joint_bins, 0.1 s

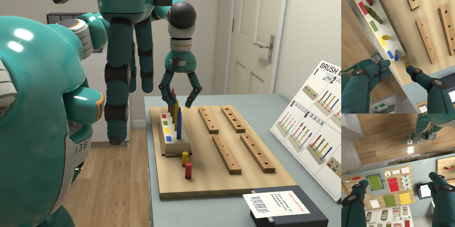R joints 131 104 -74 114 125 -115 -44, 321 -354 374, 0 0 -100, 0 100 0, 126, tips 0 -75 146, 12 74 147, -12 74 147. L joints 110 73 -75 126 -74 87 55, 374 166 188, 0 0 -100, 93 -38 0, 33, tips 0 26 145, 12 -24 147, -12 -24 146. Torso joints 449. Base. Camera 378 -688 493, -3 93 -37, 100 4 1

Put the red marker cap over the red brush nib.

128 128 128 128 128 128 128 255 128 128 128 128 128 128 128 128 128 129 117 127 122 126 128 134 67 128 128 128 128 128 128 128 128 128 128 128 128 128
